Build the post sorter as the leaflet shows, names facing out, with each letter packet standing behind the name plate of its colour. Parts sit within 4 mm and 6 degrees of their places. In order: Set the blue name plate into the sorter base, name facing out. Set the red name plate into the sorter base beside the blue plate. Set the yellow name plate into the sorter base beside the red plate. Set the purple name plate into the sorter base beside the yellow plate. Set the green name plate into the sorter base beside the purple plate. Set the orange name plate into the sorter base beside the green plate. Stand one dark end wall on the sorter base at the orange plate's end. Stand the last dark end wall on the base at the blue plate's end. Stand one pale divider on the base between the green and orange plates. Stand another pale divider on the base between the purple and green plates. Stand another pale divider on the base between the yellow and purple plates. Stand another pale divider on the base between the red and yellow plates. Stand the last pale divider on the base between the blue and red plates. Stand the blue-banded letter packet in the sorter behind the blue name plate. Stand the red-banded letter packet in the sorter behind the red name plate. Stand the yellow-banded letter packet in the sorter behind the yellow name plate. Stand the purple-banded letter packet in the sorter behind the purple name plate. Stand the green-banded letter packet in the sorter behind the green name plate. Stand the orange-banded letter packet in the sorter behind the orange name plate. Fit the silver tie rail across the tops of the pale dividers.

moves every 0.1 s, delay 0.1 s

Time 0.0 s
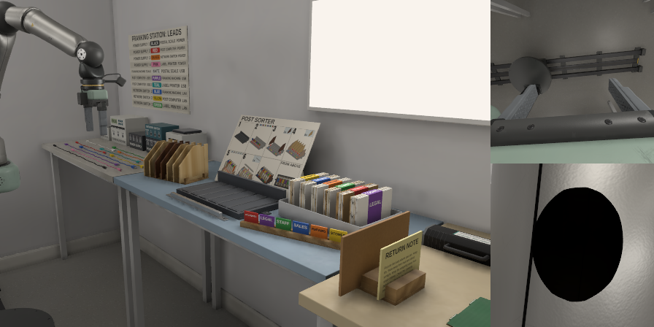C512 R385546572500600500562500421110e307456606

hold
B500498500
B500494500
B500488500
B500482500
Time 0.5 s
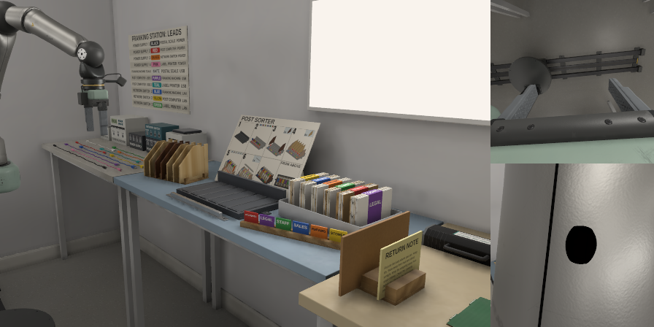C512 R386546570500600500562500421110e307456605

B501476500
B501471500
B500466499
B501461499
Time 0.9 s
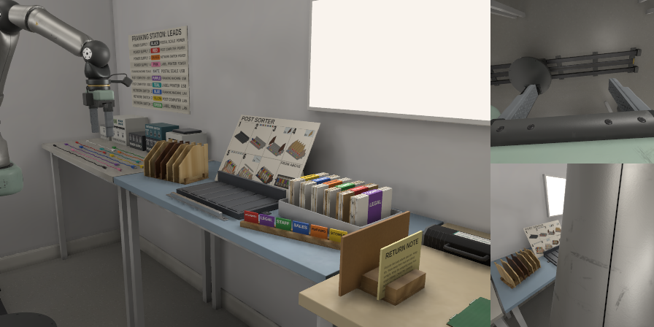C512 R393546562500600500562500421110e314456597

B501455500
B500451500
B501447499
B502443499
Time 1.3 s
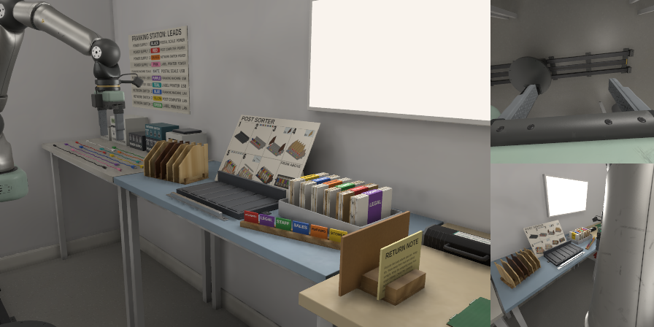C512 R406546545500600500562500421110e326456582

B501440500
B501437500
B502435499
B501432499
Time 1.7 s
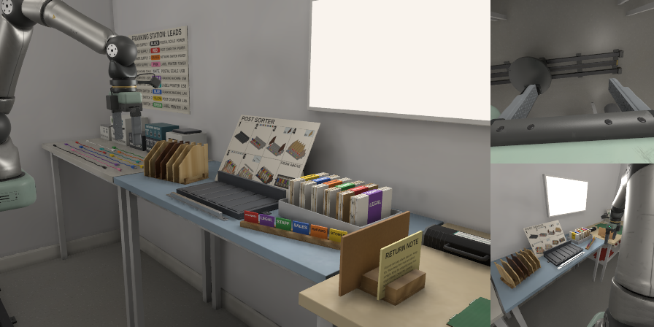C512 R424546524500600500562500421110e343456561

B501431500
B502430500
B502429499
B501428499
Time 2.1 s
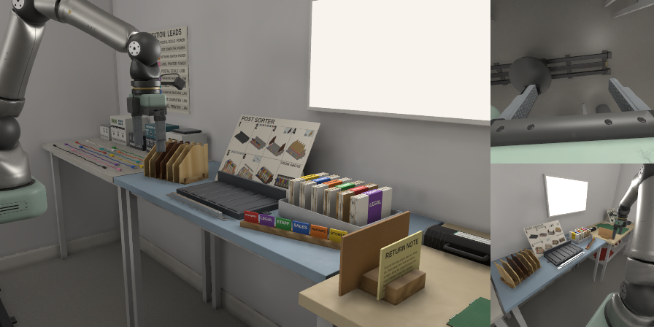C512 R443546500500600500562500421110e363456537

B501429499
B502430499
B502432500
B502434500
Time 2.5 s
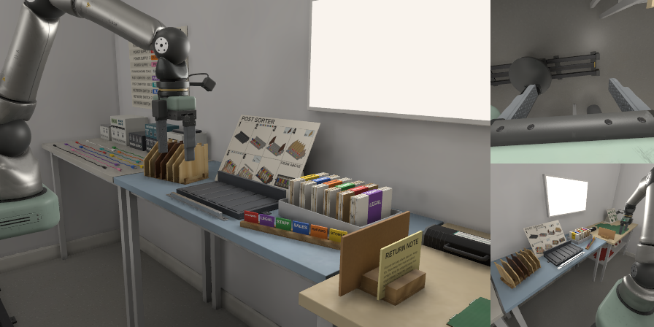C512 R463546474500600500561500421110e383456512

B501435499
B501438499
B502441500
B502445500
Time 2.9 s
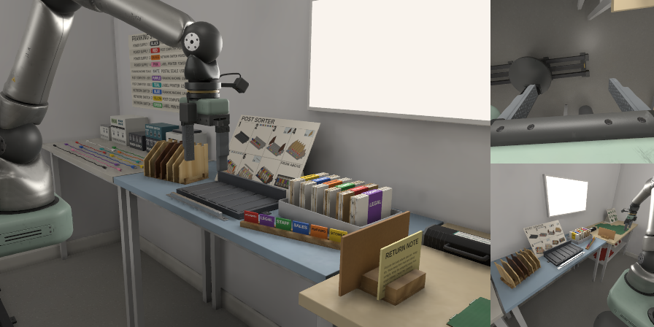C512 R481546452500600500561500421110e402456489

B501449499
B501453499
B502458500
B501463500
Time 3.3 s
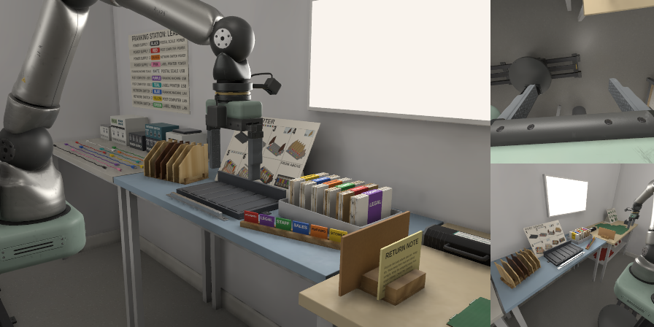C512 R496546434500600500561500421110e416456471

B500467500
B501473500
B501479500
B500484499
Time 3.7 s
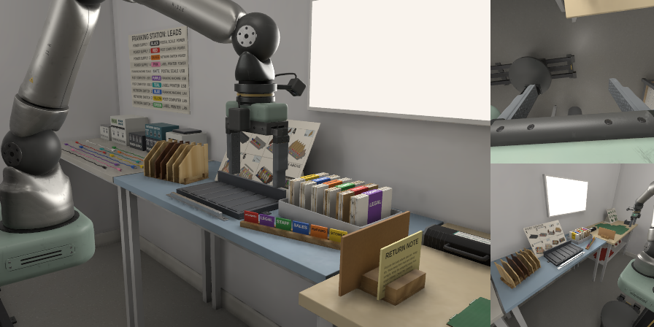C512 R505546424500600500561500421110e426456459

B500490499
hold
hold
hold
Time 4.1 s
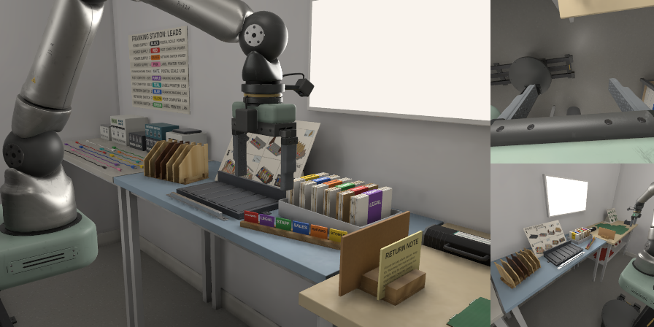C512 R506546421500600500561500421110e429456456

hold
hold
R502500506500496500497
R504501512500492500491
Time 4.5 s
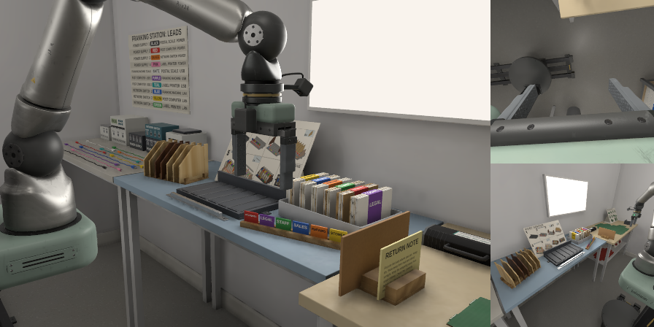C512 R506546421500600500561500421110e429456456

R506501519500487500500
R508502524500484500493
R509502527500482500500
R509502528500482500494
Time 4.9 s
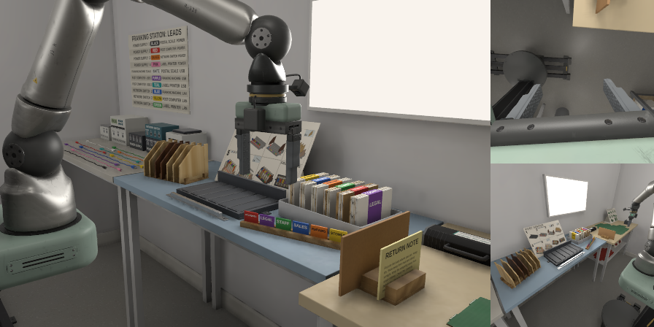C512 R509546430500600500577500436094e429456457

R509502528500482500500
R509502528500481500494
R509502527500481500500
R509502527500482500493
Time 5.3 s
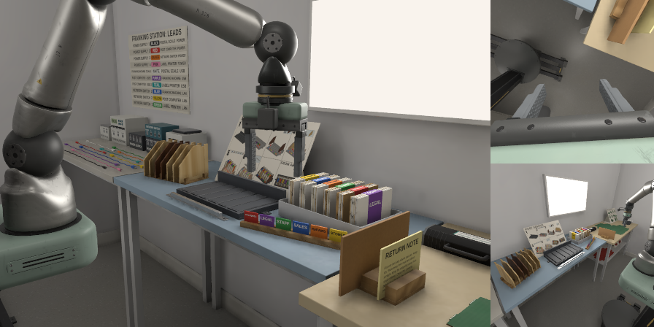C512 R513547443500600500592500461082e430456460

R509502528500482500500
R509502528500481500494
R509501528501481500500
R510501528501482500493
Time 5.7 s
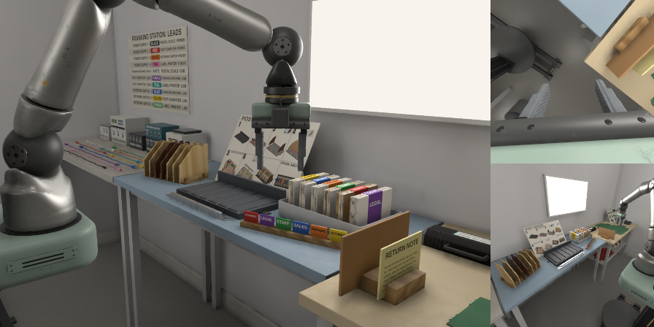C512 R517548455500600500599500489069e433458462

R509502527500482499500
R509503528500482499494
R509502527500482500500
R509502527500481500494
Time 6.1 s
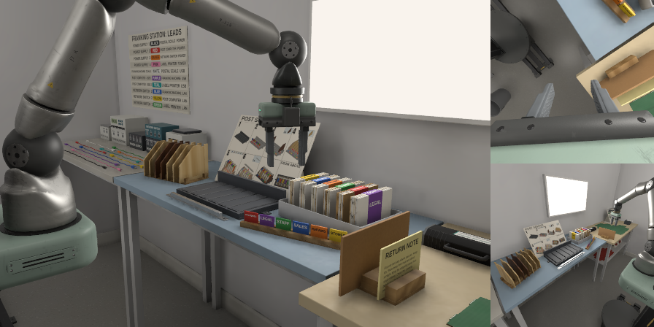C512 R522549468500600500598500518056e436459464

R509502528500481500500
R509501528500482500493
R509503528500482500500
R509503528500482500494
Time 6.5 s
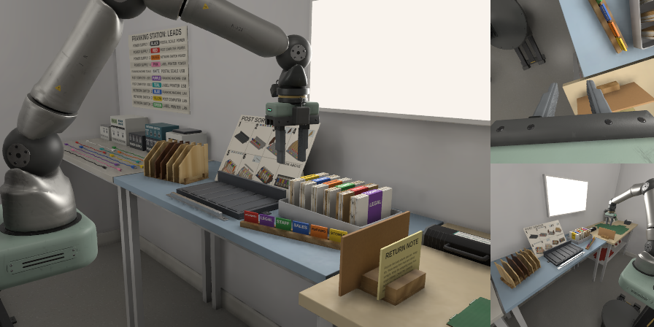C512 R526550480500600500589500545043e440462467

R510506529500482500500
R510511530500481500494
R511519533501482500500
R511527535501483499496
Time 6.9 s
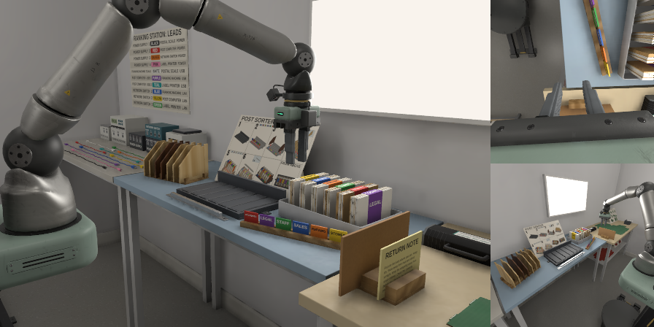C512 R530554493500600500572500569031e446466470

R511536533500486500500
R510541530500489500500
R509545526500493499500
R507543521500496499500
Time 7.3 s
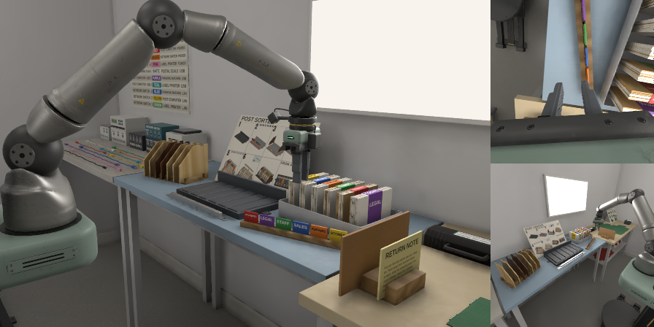C512 R535570508499600500557500582027e456476476

R504534515
R503522508
R501510504
R500503501500499500500
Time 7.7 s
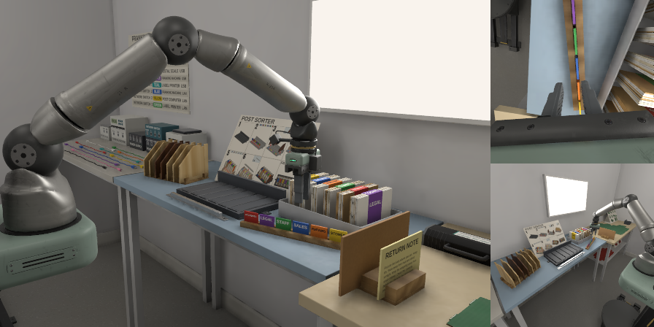C512 R537584514500600500555500583027e463484480

hold
hold
R501510502
R500522503
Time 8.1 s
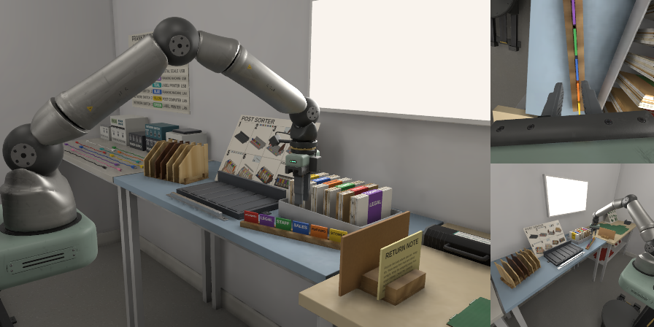C512 R537584514500600500554500584027e463484480

R500534504500501500500
R500539505
R500533505
R500522504
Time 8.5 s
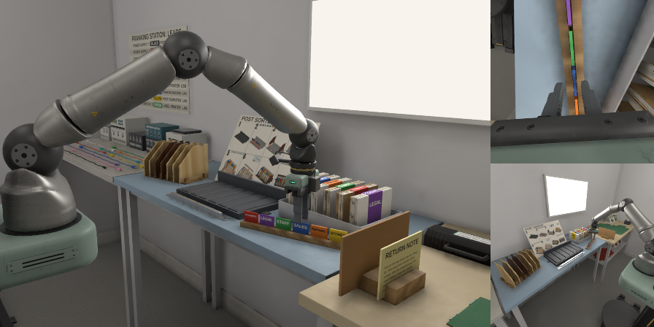C512 R537599516499600500555501583027e467491482

R500511501
R500505500
R500501500
hold
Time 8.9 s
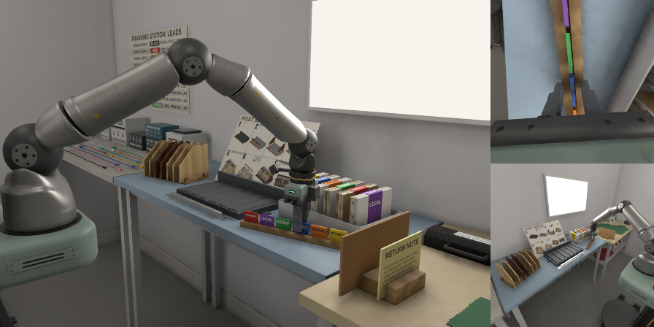C512 R537604516500600500555500583027e469495483

R500500500500500500473
R500500500
hold
hold
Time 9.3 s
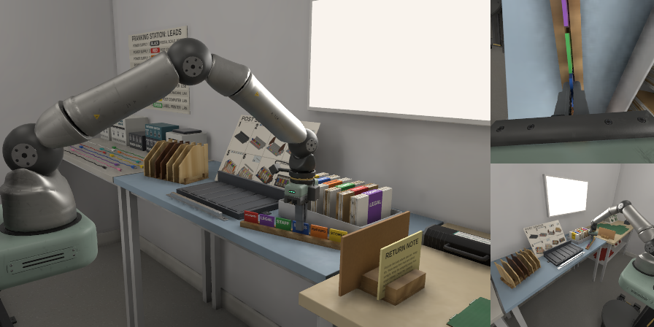C512 R537604516500600500555500583003e469495483

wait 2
R500489500
R500476500
R499463501
R497457503
